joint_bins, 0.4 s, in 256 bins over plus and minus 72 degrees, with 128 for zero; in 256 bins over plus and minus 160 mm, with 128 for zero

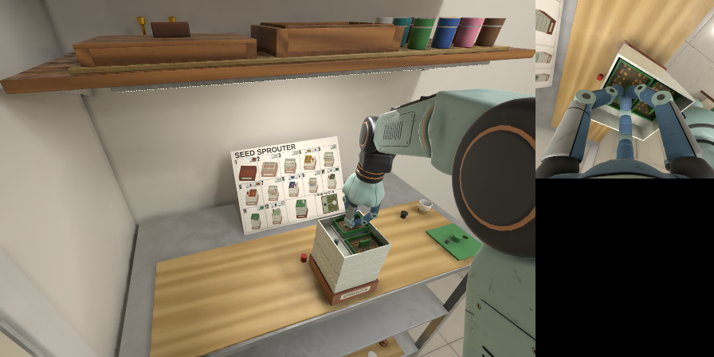R joints 21 12 95 6 61 155, 452 -160 207, 7 1 -100, -100 -3 -7, 1, tips 0 -11 146, 7 5 145, -5 5 145. Torso joints 235. Base. Head -16 34. Camera 60 186 662, 80 -23 -56, -28 -96 0

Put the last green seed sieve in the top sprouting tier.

128 129 129 128 126 128 0 128 121 131 135 132 132 121 134 133 128 128 128 128 128 128
